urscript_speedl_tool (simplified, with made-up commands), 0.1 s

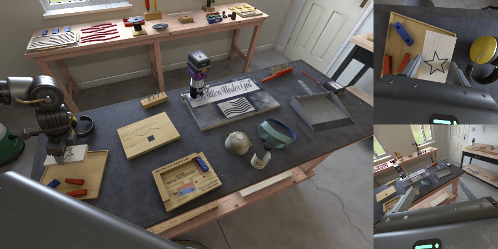R 508 168 -94, 14 29 95, 99 -7 -13, 110. L -470 588 350, -33 94 -4, -14 -1 99, 71. Base. Head 20 50. Camera 668, 0 77 64, 100 0 0

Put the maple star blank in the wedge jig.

right: speedl(in_tool([0.000, 0.000, 0.000, 0.00, 0.00, 0.00]), a=5)
right: rq_move(0)
left: speedl(in_tool([-0.038, 0.063, -0.141, -0.26, -0.06, 0.62]), a=5)
left: rq_move(113)
set_base([0.000, 0.000, 0.00])
set_head([0.00, 0.00])
